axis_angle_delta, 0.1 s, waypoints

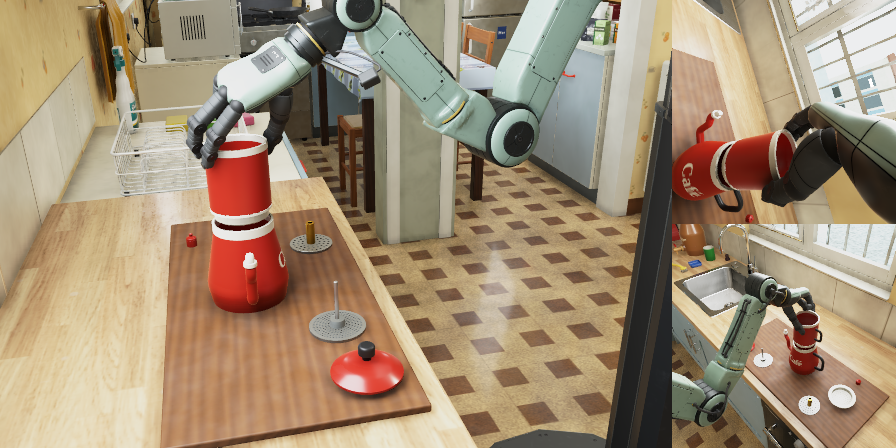R 613 299 253, 44 -22 -87, 63 77 12, 86, tips 20 4 149, 30 109 151, 8 110 150, -14 52 67. Camera 299 1202 538, 17 -90 -40, -98 -17 -4

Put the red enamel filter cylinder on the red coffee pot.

position: -0.1 0.0 -1.1; rotation: 0.18 -0.63 0.75 0.7; gripper: 7.2; thumb: 0.0 1.9 0.0; index: -0.1 -0.8 0.0; middle: 0.0 -1.0 -0.1; ring: 0.0 0.0 0.0
